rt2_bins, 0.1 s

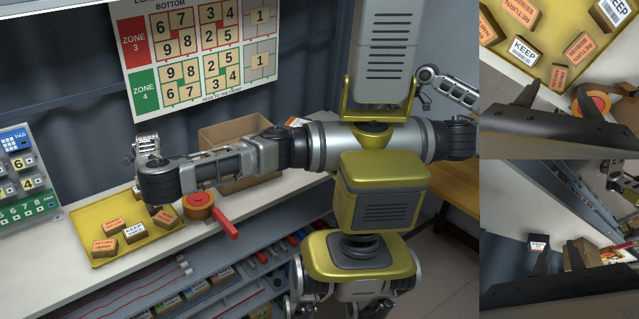R 420 -177 212, 19 55 -81, -98 17 -11, 30. L 170 557 102, 0 0 -100, 83 -56 0, 70. Base. Camera -729 325 890, 81 -2 -59, -4 -100 -3

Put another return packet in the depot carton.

0 128 128 128 128 128 128 186 128 129 118 128 128 128 98 128 128 128
